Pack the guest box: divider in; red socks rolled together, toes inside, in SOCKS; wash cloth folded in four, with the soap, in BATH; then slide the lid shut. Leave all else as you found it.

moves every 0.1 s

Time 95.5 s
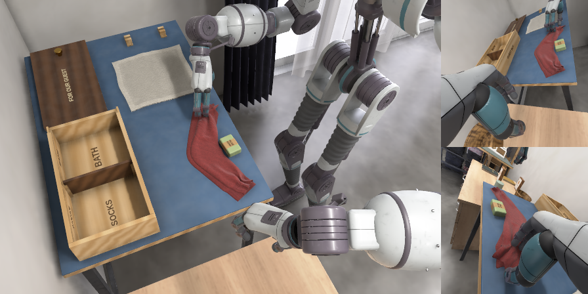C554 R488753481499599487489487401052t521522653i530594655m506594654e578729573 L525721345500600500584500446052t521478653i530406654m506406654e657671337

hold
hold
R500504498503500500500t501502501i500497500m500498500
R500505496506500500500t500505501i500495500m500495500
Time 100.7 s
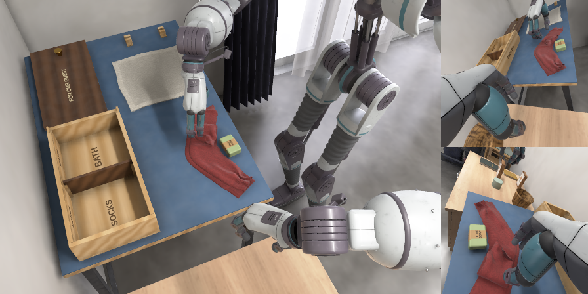C554 R485740452500600495490495401058t521519654i530597654m506598655e518712585 L525721345500600501584501446052t521478653i530406654m506406654e657671337

R500501514484501502500
R500501506
hold
R499501499500500500500
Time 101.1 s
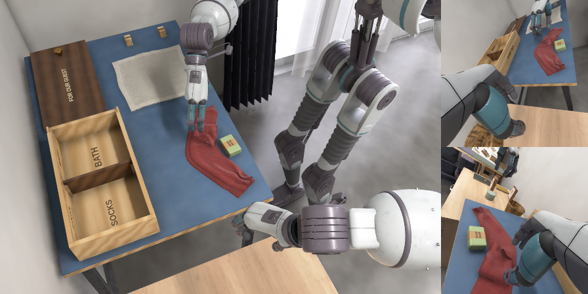C554 R486740454498598481489481402058t521519654i530597654m506598655e525709594 L525721345500600500584500446052t521478653i530406654m506406654e657671337

hold
R500501503t500503500i500498500m500498500
R502506515501500500500t501505499i500499500m500499500
R503512527502500500500t501510499i500496500m500498500
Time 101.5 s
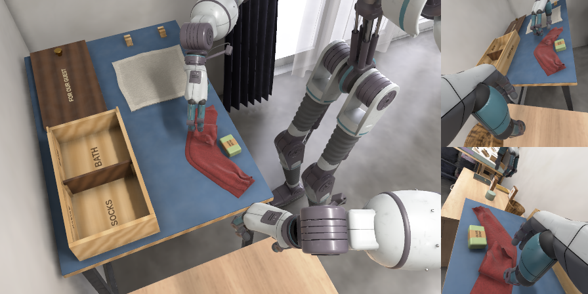C554 R486741456498598482489482402055t521521653i530596654m506596654e525708597 L525721345500600500584500446052t521478653i530406654m506406654e657671337

R504515533503500500500t500501500i500498500m500498500e511483529
R505515534503500500500t500504500i500497500e511482528
R504515534504500499500t500496500i501500500e509480527
R503515532t500497500i500501500
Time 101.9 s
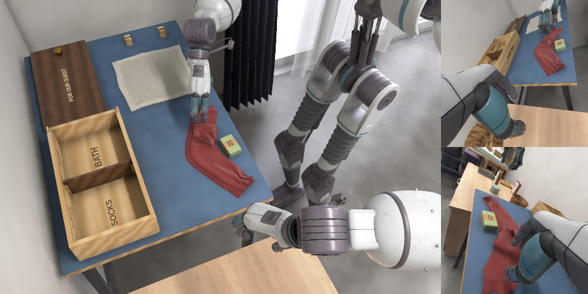C554 R488747470498599486489486402048t522525653i530593655m506595654e530700609 L525721345500600500584500446052t521478653i530406654m506406654e657671337

R503517527503500500500i500501500
R503521520503500500500t500501500i500498500m500498500
R501514509506500499500t500505500i500495500m500495500
R500507501508500499500m500495500
